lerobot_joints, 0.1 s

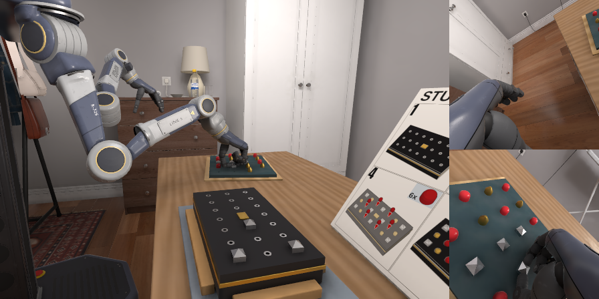R joints 45 28 -50 93 11 -75 18, 557 -275 13, 0 0 -100, 99 -16 0, 4, tips 17 32 106, 18 60 107, 6 43 70, -10 40 62, -21 39 56. L joints -59 59 65 135 -45 -108 -47, 402 175 194, 0 -1 -100, -100 0 0, 96, tips 15 12 123, 21 -106 124, 4 -106 125, -13 -107 122, -28 -104 102. Torso joints 454. Base. Camera 108 -942 248, 51 83 -21, 85 -52 0
{"right_j1.pos": 45.3, "right_j2.pos": 28.2, "right_j3.pos": -49.9, "right_j4.pos": 93.3, "right_j5.pos": 10.5, "right_j6.pos": -74.6, "right_j7.pos": 17.9, "right_grip.pos": 4, "right_thumb_x.pos": 17.2, "right_thumb_y.pos": 32.3, "right_thumb_z.pos": 106.1, "right_index_x.pos": 18.2, "right_index_y.pos": 59.7, "right_index_z.pos": 107.0, "right_middle_x.pos": 6.5, "right_middle_y.pos": 43.3, "right_middle_z.pos": 70.3, "right_ring_x.pos": -9.7, "right_ring_y.pos": 40.2, "right_ring_z.pos": 62.0, "right_little_x.pos": -21.0, "right_little_y.pos": 39.5, "right_little_z.pos": 56.3, "left_j1.pos": -58.7, "left_j2.pos": 58.5, "left_j3.pos": 64.8, "left_j4.pos": 134.5, "left_j5.pos": -44.6, "left_j6.pos": -108.0, "left_j7.pos": -47.1, "left_grip.pos": 100, "left_thumb_x.pos": 15.1, "left_thumb_y.pos": 12.0, "left_thumb_z.pos": 123.1, "left_index_x.pos": 21.1, "left_index_y.pos": -105.7, "left_index_z.pos": 124.2, "left_middle_x.pos": 4.0, "left_middle_y.pos": -106.2, "left_middle_z.pos": 125.3, "left_ring_x.pos": -12.5, "left_ring_y.pos": -106.9, "left_ring_z.pos": 121.5, "left_little_x.pos": -28.1, "left_little_y.pos": -104.4, "left_little_z.pos": 102.2, "t1.pos": 453.9, "forward.pos": 0.0, "left.pos": 0.0, "turn_left.pos": 0.0}

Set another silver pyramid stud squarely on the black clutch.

{"right_j1.pos": 45.1, "right_j2.pos": 29.8, "right_j3.pos": -49.0, "right_j4.pos": 95.2, "right_j5.pos": 11.8, "right_j6.pos": -77.7, "right_j7.pos": 17.9, "right_grip.pos": 0, "right_thumb_x.pos": 18.2, "right_thumb_y.pos": 38.9, "right_thumb_z.pos": 103.5, "right_index_x.pos": 19.2, "right_index_y.pos": 51.7, "right_index_z.pos": 104.0, "right_middle_x.pos": 6.5, "right_middle_y.pos": 43.3, "right_middle_z.pos": 67.3, "right_ring_x.pos": -9.7, "right_ring_y.pos": 40.2, "right_ring_z.pos": 59.1, "right_little_x.pos": -21.0, "right_little_y.pos": 40.5, "right_little_z.pos": 54.3, "left_j1.pos": -58.7, "left_j2.pos": 58.5, "left_j3.pos": 64.8, "left_j4.pos": 134.6, "left_j5.pos": -44.6, "left_j6.pos": -108.0, "left_j7.pos": -47.1, "left_grip.pos": 100, "left_thumb_x.pos": 15.1, "left_thumb_y.pos": 12.0, "left_thumb_z.pos": 123.1, "left_index_x.pos": 21.1, "left_index_y.pos": -105.7, "left_index_z.pos": 124.2, "left_middle_x.pos": 4.0, "left_middle_y.pos": -106.2, "left_middle_z.pos": 125.3, "left_ring_x.pos": -12.5, "left_ring_y.pos": -106.9, "left_ring_z.pos": 121.5, "left_little_x.pos": -28.1, "left_little_y.pos": -104.4, "left_little_z.pos": 102.2, "t1.pos": 453.9, "forward.pos": 0.1, "left.pos": -0.2, "turn_left.pos": 0.0}
